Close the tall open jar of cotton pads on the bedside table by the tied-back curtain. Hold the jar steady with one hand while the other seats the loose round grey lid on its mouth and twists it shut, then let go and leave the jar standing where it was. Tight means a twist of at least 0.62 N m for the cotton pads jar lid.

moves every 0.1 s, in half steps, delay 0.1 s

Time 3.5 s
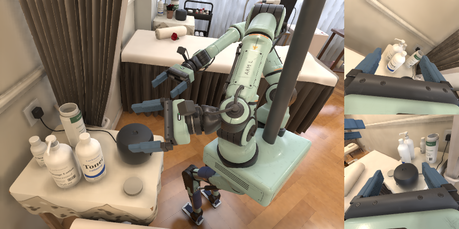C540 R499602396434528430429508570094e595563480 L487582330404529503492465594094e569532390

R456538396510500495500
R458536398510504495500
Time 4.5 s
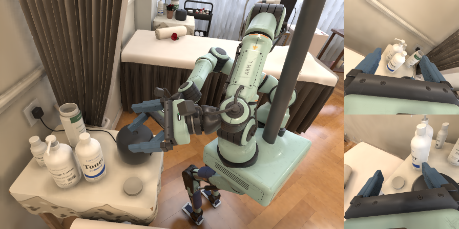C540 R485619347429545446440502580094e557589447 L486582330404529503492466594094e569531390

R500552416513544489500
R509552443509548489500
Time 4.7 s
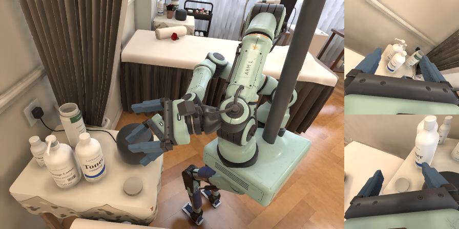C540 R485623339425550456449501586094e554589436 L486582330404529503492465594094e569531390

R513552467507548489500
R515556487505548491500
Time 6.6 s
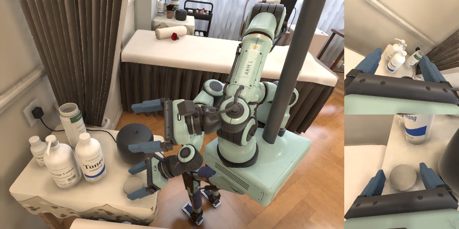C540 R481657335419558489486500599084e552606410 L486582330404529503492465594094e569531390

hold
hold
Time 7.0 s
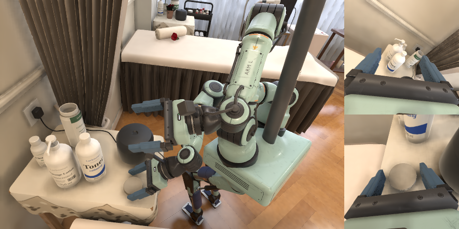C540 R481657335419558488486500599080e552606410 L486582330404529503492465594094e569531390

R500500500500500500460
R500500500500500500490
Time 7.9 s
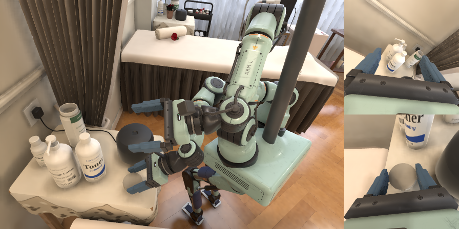C540 R481647335419557488485500599065e553599412 L486582330404529503492465594094e569531390

R525372546500490500500
R535382567500490500500
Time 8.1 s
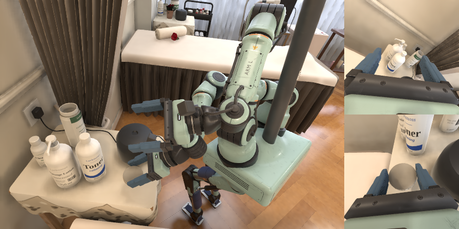C540 R482636336419557486483500599065e553592417 L486582330404529503492465594094e569531390

R543408596500492500500
R547432616e525452630
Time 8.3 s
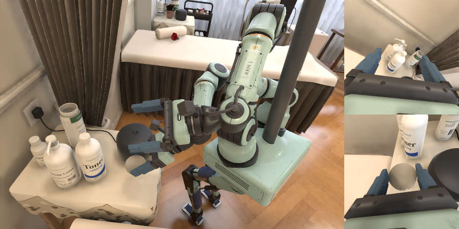C540 R485626342420557484480500598065e554586426 L486582330404529503492465594094e569531390

R547458632500500498500e531464638
R543474634500504498500e537474629
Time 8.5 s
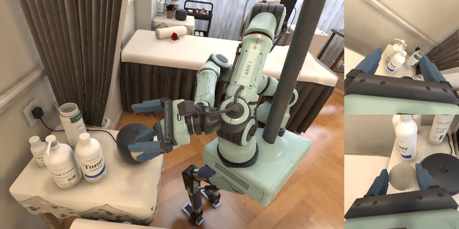C540 R489621351420557482479500598065e556583437 L486582330404529503492465594094e569532390

R532488599e531482591 Le525498488
R518496557e519492550 Le550496475
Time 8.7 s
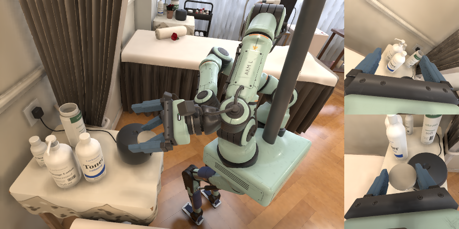C540 R492619362420557483480500598065e559581446 L486582330404529503492465594094e569531390

Le571496461
Le576498453
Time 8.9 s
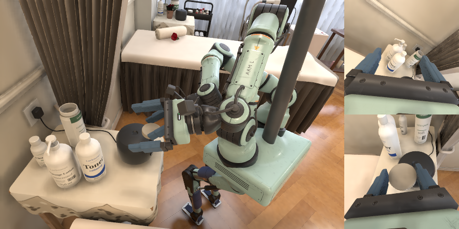C540 R493618367420557484480500598065e560581448 L486582330404529503493466594094e575531387

Le577502448
Le579506444
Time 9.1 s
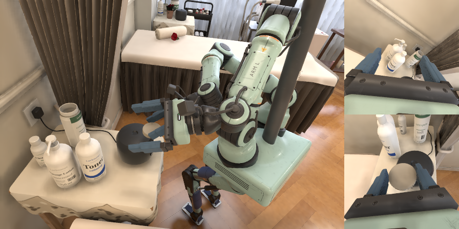C540 R493618367420558484480500598065e560581448 L486582330404529503493465594094e581531383

Le579510440
Le576514434
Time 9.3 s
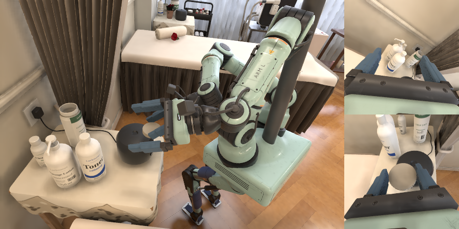C540 R493618367420558484480500598065e560581448 L486582330404529503493466594094e587532378

Le574518431
Le573522427
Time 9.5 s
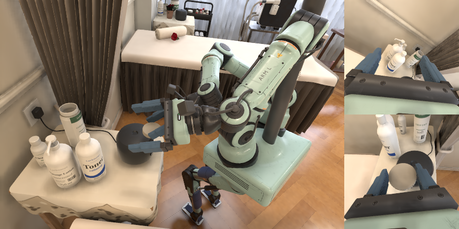C540 R493618367420558484480500598065e560581448 L486582330404529503493465594094e593533373

Le569528425
Le565532421
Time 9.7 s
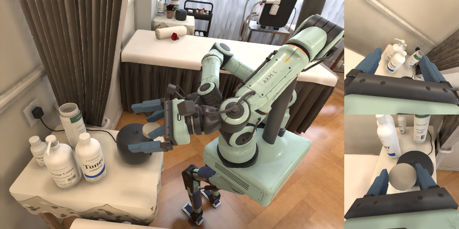C540 R493618367420558484481500598065e560581448 L486582330404529503493466594094e599535367

Le561536420
Le554540418
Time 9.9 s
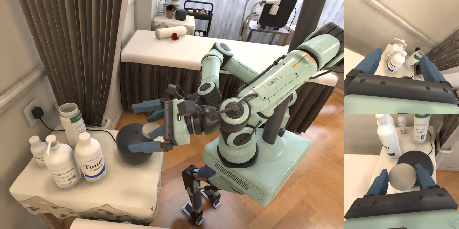C540 R493619367420558484480500598065e560581448 L486582330404529503493466594094e604538361

Le549542421
Le541542426
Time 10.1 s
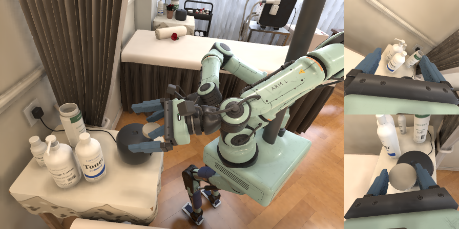C540 R493618367420558484480500598065e560581448 L486582330404529503493466594094e609541354

R503500506 L498498500e530536437
R512498543500504502500 L489486509498494496500e508512477
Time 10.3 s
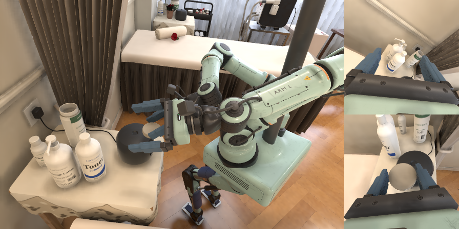C540 R493618367420558484480500598065e560581449 L486582330404529503493466594094e612544348

R527496588500506500500 L474472523493490495500e482482526
R536496627500510500500 L454460545489484491500e456458561
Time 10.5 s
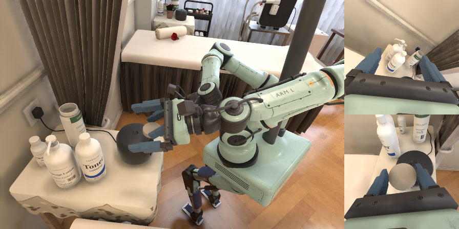C540 R494618369419557485481500598065e562580453 L486581331405530502491466594094e612544348

R542498643500510500500 L438460562485480489500
R541500639500510500500 L425478578481482490500
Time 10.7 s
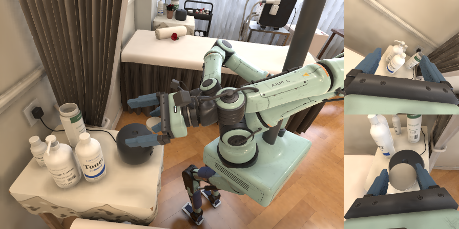C540 R497618380419557487484500599065e567579462 L482578334405532497486469594094e607540354

R541500631502510500500 L422498584481484492500
R541500629502510498500e587490594 L425520594480490496500
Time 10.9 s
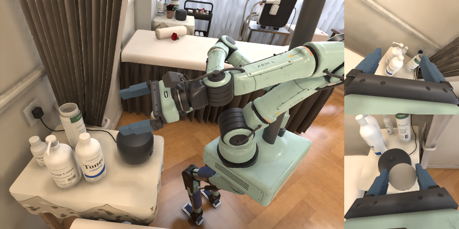C540 R500618391419557489486500599065e574578471 L476576340407535489480475595094e601537354

R543498632502512498500e597492591 L427536599476492500500
R544498640500512498500e609494590 L430554607474494502500
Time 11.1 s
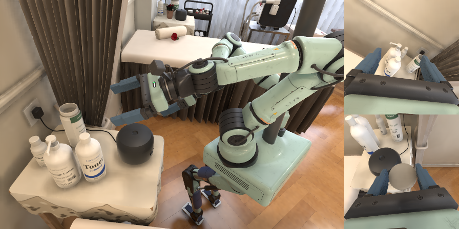C540 R504618402418557491489500599065e581577478 L469578347408536485476481595094e592535347

R546496646500512500500e623492585 L434568611474498504500
R546496646500512500500e632494578 L440580610476500504500
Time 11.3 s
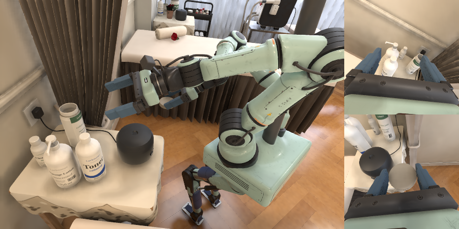C540 R507617413418557494493500600065e590576486 L463582356408535480475488596094e580532347

R546494646500512500500e639496567 L446588606478502506500
R545494638500512500500e636498553 L448594603482504506500
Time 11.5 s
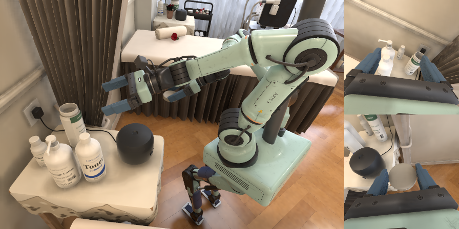C540 R511617425418557497496500600065e601576492 L459589365408532478475494597094e566530350

R543494629500510500500 L447598600488506505500
R537496609500508500500 L442600590494506505500
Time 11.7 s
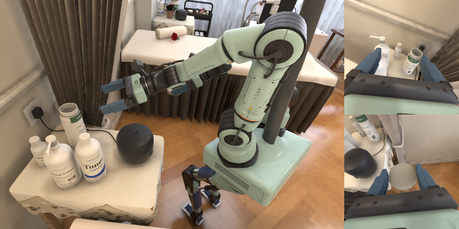C540 R514616436418557499499500600065e612576496 L454596373407530477476499597094e552531354

R529498590500506500500 L435598575498506502500
R520498562500506500500 L431588553498504502500
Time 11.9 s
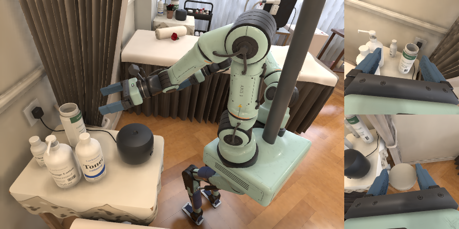C540 R517616445418557501501500600065e620576497 L450605380407529479478500597094e539534359

R512500537 L432572529
L447550509
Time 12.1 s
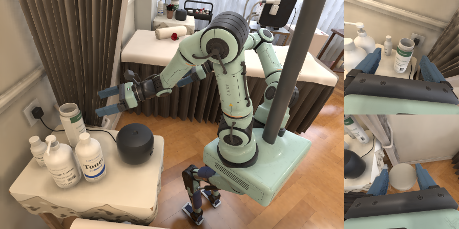C540 R519616451418557502503500600065e624576498 L444612385406528480479500598094e529538363

hold
R500500500 L488510499500502500500
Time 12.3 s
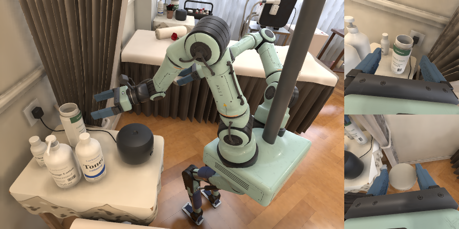C540 R519616452418557503503500600065e625576498 L439616385406528480479500598094e525540365

hold
hold
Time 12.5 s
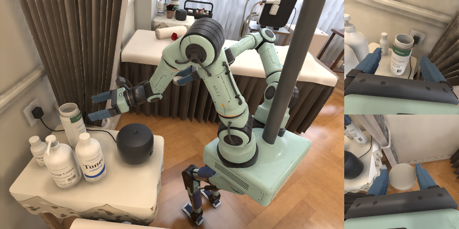C540 R519616452418557503503500600065e625576498 L438616385406528480479500598094e525540365

hold
L484510498
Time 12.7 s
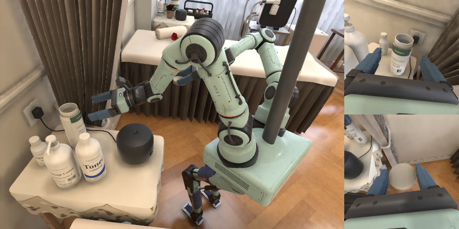C540 R519616452418557503504500600065e625576498 L438616385406528480480500598094e525540365

L465520495
L441532494
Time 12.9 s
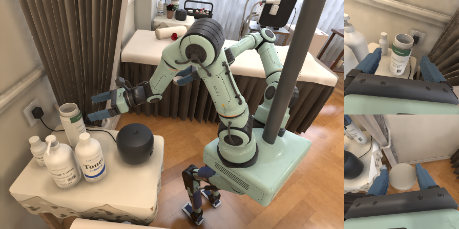C540 R519616452418557503504500600065e625576498 L437618385406528480480500598094e523541365

L427540491
L419546490
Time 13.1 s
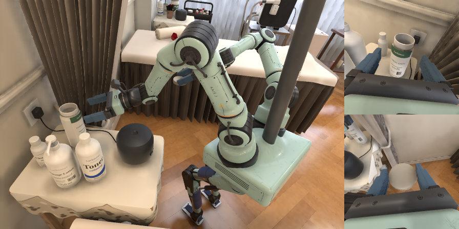C540 R519616452418557503504500600065e625576498 L431621384406528480479500598094e519544366

L416552488
L422554487
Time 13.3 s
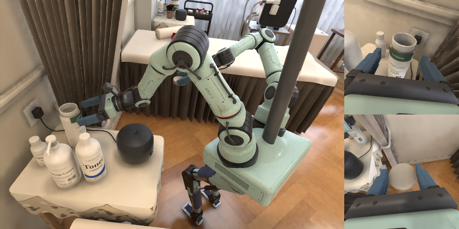C540 R519616452418557503504500600065e625576498 L424625383406528480479500598094e514548368

L431552489
L445544491
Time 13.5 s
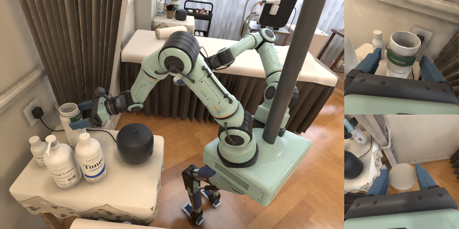C540 R519616452418557503504500600065e625576498 L418629382406528480480500598094e510552369

L459534492
L475522494
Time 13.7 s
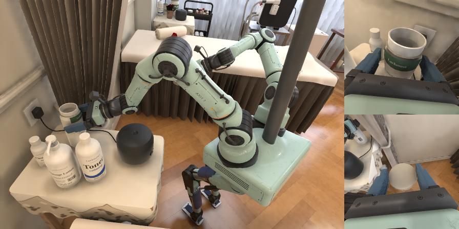C540 R519616452418557503504500600065e625576498 L414632382406528480479500598094e507555369

hold
hold
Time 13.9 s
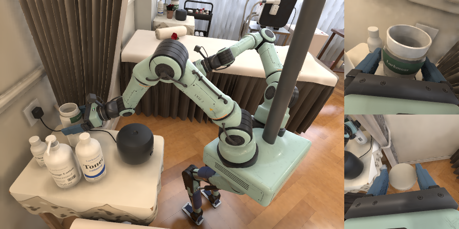C540 R519616452418557503504500600065e625576498 L413634381406528480480500598094e506556370

hold
hold
L500500502500500500460
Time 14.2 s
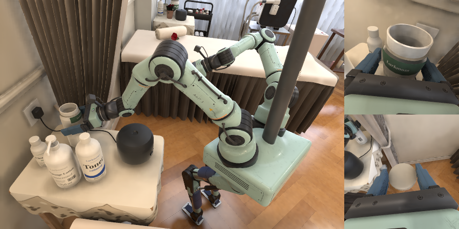C540 R519616452418557503504500600065e625576498 L413634381406528480480500598094e506557370

L500500502500500500460
L500500502500500500460
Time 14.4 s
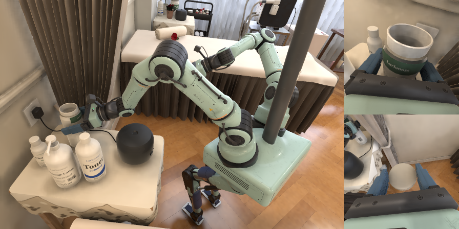C540 R519616452418557503504500600065e625576498 L413634381406528480480500598074e506557370

L500500500500500500490
L500500500500500500490e497502490
